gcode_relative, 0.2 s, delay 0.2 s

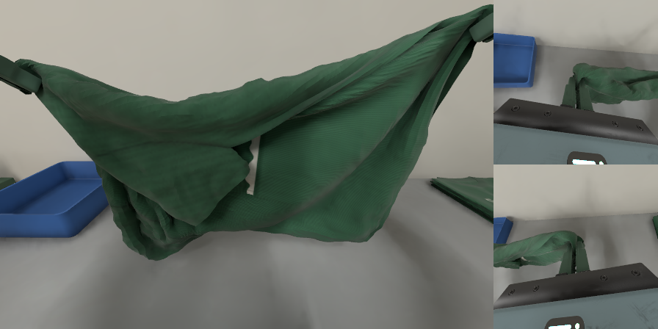R 523 -300 485, 75 17 -64, 22 -98 0, 4. L 518 303 426, 75 -17 -64, -22 -98 0, 4. Base. Head 0 26. Camera 238 0 435, 90 0 -43, 0 -100 0

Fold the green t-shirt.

T1 G91 G1 X-33.5 Y-0.1 Z11.6 A-0.4 B1.6 C0.1 S2.4
T2 G91 G1 X-31.6 Y-0.4 Z-2.0 A0.4 B1.7 C0.0 S6.0
